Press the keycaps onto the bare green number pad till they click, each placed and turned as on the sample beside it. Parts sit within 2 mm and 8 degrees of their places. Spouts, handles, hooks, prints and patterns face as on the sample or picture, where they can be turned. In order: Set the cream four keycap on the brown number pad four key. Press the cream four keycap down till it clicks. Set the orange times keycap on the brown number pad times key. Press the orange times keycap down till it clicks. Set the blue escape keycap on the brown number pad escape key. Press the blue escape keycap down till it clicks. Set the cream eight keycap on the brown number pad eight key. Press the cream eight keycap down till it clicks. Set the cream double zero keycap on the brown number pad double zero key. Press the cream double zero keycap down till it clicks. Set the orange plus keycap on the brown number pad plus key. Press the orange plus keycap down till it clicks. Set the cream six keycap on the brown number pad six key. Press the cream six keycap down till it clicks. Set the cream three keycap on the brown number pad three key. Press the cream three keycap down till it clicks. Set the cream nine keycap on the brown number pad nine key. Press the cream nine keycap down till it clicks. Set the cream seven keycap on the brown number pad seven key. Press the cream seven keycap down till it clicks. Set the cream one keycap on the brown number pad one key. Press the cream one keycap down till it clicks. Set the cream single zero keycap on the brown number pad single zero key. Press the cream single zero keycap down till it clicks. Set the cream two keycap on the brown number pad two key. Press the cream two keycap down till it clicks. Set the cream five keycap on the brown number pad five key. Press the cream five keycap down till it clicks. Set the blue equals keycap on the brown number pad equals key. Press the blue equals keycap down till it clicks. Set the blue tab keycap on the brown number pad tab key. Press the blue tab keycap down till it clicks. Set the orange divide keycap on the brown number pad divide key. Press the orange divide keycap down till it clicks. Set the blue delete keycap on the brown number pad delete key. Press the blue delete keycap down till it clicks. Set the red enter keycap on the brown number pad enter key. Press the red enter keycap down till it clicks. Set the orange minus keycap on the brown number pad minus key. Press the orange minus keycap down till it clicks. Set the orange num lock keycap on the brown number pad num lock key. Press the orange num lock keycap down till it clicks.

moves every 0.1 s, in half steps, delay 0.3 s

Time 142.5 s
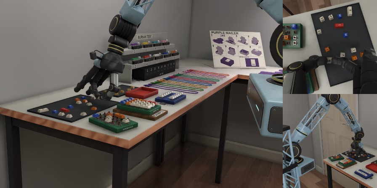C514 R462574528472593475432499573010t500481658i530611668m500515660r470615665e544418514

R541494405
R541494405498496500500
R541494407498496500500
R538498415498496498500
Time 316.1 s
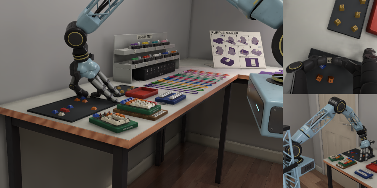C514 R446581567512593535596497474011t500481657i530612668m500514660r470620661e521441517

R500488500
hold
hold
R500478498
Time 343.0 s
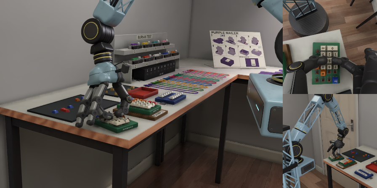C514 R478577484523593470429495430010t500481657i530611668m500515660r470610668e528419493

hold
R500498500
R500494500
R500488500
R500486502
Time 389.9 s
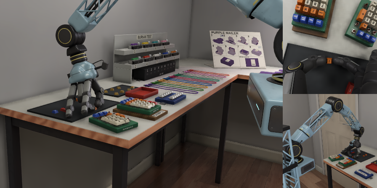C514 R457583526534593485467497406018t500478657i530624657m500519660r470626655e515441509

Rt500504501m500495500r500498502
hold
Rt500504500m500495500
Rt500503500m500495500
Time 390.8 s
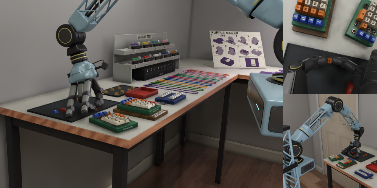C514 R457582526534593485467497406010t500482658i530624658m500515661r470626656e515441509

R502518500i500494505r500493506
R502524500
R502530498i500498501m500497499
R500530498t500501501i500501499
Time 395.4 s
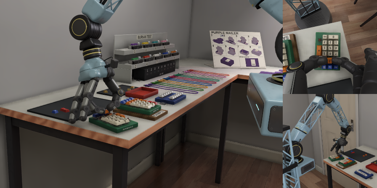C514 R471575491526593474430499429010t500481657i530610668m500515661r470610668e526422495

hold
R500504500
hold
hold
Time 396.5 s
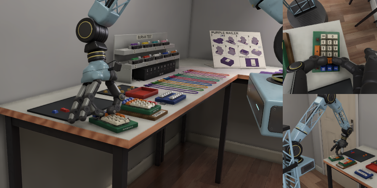C514 R471577491521593469429493430010t500482657i530610668m500515661r470610668e527422499

R500502500
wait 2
R500498500
R500494500
R500490500
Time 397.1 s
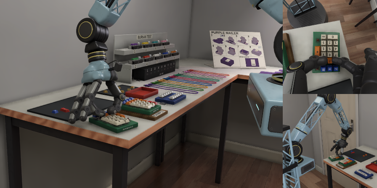C514 R472577491521593469429493430010t500482657i530610668m500515661r470610668e527422499

R498488502
R496490504
R496492504
hold
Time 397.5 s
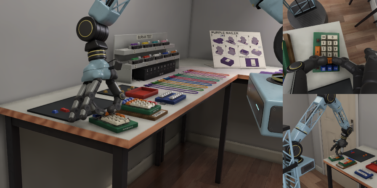C514 R471575491521593469429493430010t500482657i530610668m500515661r470610668e528421499

hold
hold
hold
hold
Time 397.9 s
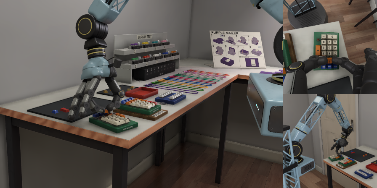C514 R471574491521593469429492430010t500482657i530610668m500515661r470610668e528421499

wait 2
R502506498
R502512498
R502514498
R500510500
R500506500
R500504500
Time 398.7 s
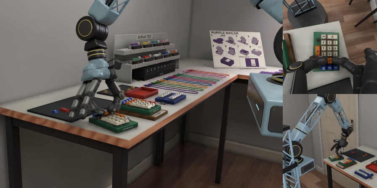C514 R471576491521593469429493430010t500482657i530610668m500515661r470610668e528422499

hold
hold
hold
hold
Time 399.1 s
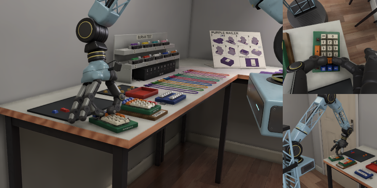C514 R471577491521593469429493430010t500482657i530610668m500515661r470610668e527422500

hold
R502502498
hold
R502502498500500498500
R500502498
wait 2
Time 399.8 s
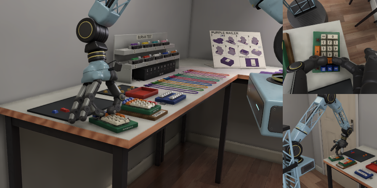C514 R471577491521593469429493430010t500482657i530610668m500515661r470610668e527422499

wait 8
R502498498t500502500i500499500m500495497r500499500
R502494498
R500490498
R498488500
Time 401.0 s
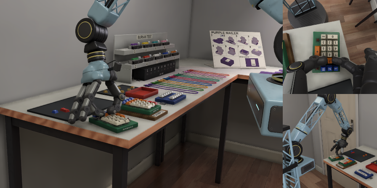C514 R471577491522592469429493430010t500481657i530610668m500515661r470610668e527422499

R496490502
R496492504
hold
hold
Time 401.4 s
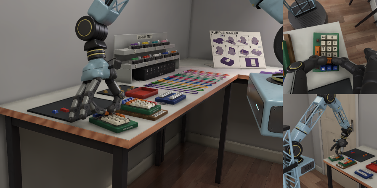C514 R471575490522592469429493430010t500481658i530609668m500515660r470609668e528422499

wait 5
R500506498509496491500i500501500m500497499r500501500
R500512496519494483500
R496514494515494485500
R498510498508498493500
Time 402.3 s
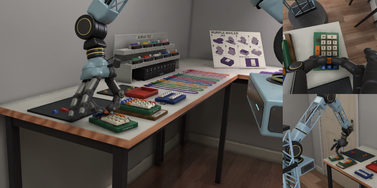C514 R471574491522592469429494430010t500481658i530609668m500515660r470609668e527422498

R502506504
R502504500
R500504498
hold
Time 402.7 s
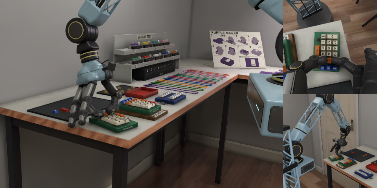C514 R471577491530593477431505428010t500481658i530610668m500515660r470610668e522424493

hold
hold
hold
R502500500
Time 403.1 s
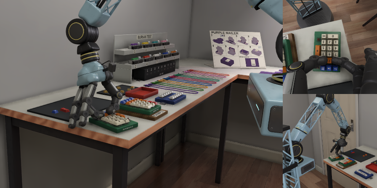C514 R471577491531593478431505428010t500481658i530610668m500515660r470610668e522424493

R504500498
hold
hold
Rm500497499
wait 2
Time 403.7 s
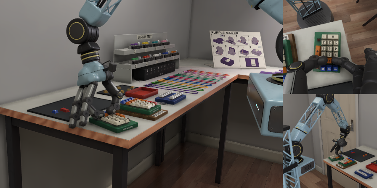C514 R471577490530593478431505428009t500482658i530610668m500514660r470610668e522424493

R500498500
R500494500
R500490500
R500488502m500497499
R498490504t500501500
R496492504t500502500
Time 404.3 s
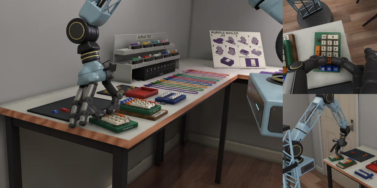C514 R471576490530593478431505428006t500483657i530610668m500512660r470610668e523423493

R496496502t500501501i500514489m500500501r500514489
Rt500504500m500497501
Rt500505500m500496501r500511491
Rt500501500m500503500
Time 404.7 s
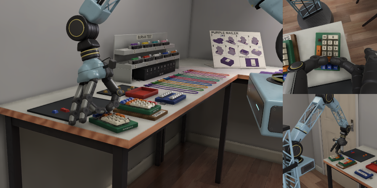C514 R471575491530593478431505428003t500484657i530610668m500510659r470610668e523423493

Rt500495500m500508500
Rt500493500i500501499m500508500
hold
Rt500497500
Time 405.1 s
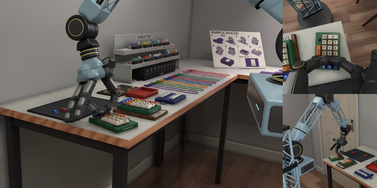C514 R471574491530593478431505428000t500487658i530624658m500510660r470624657e523423493

Rm500501500
hold
hold
hold
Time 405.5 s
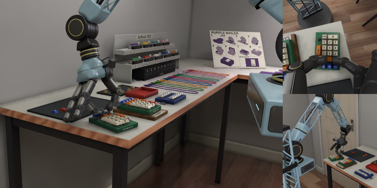C514 R471574491530593478431505428013t500480658i530625657m500517660r470624657e523423493

hold
R502502498496500504500t500503500m500497500
R502504496493500509500t500505500m500495500
Rt500505500m500495500
R500502500496500502500t500504500m500495500
R500506498t500504500m500495500
R502512500m500495500
R502514500t500504500
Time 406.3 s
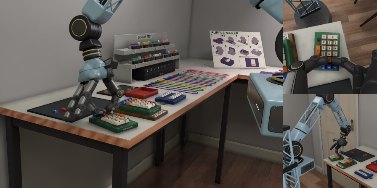C514 R471575491527593475431501428005t500484658i530625657m500513660r470624657e525422495

R500514500t500504500
R500514500t500501499i500499501m500497498r500499501
R502518500t500501499i500494505m500494497r500495505
Rt500503498i500493506m500491496r500493506
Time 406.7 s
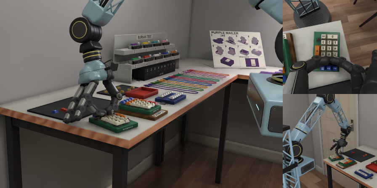C514 R471577490527593474431500428000t500488657i530625657m500508660r470624657e524423496

R500514500i500492506m500492497r500492506
Rt500503500i500492506r500492506
Ri500492506r500492506
R500510500i500493504m500493498r500493505
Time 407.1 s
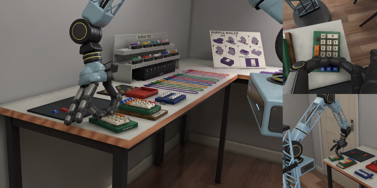C514 R471578490527593474431500428000t500489656i530620661m500507658r470620661e524424496

R496492502500504500500t500499501i500499500m500498499r500499500
R490476505500508500500t500494502i500509493m500506501r500509493
R477470510500520500500t500490502i500515489m500512501r500514489
R465478515500530498500r500512490
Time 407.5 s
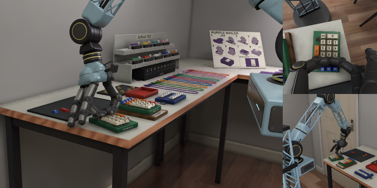C514 R471578490527593474431500428000t500489655i530610668m500507658r470611668e524424496

R455492519500538498500
R453500522500538500500
R455502521500538500500
R457502519500538500500
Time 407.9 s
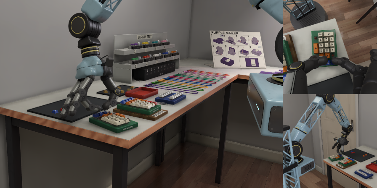C514 R466573492524593471422501437012t500481658i530622659m500516660r470622659e525422496

R455502519500538500500
R455502519500538502500
R455502521500538502500
R455502519500538500500
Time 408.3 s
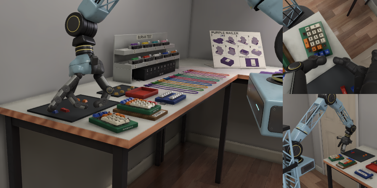C514 R457573496516593466408501461017t500479658i530624657m500519660r470624657e523426498

R455502519500538500500
R455504519500538500500
R457502521500538502500
R457502519500538502500
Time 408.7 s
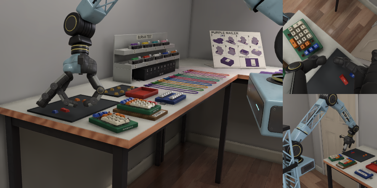C514 R447574500506593463401501487017t500479658i530624657m500519660r470624657e521428500

R455502519500538500500
R455502519500538500500
R455502519500538500500
R457502519502536502500
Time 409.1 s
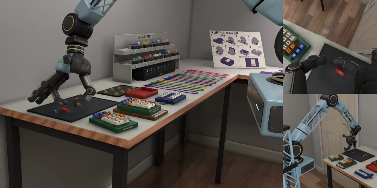C514 R438574504496593463401502515017t500479658i530624657m500519660r470624657e519430500

R461506517502532502500
R467510514500528500500
R479514512500518500500
R488516505500510502500
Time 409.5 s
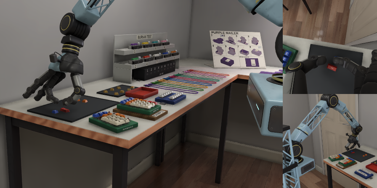C514 R429575509487593465408502540017t500479658i530624657m500519660r470624657e517433499

R496512500
R500504500500502500500
hold
hold
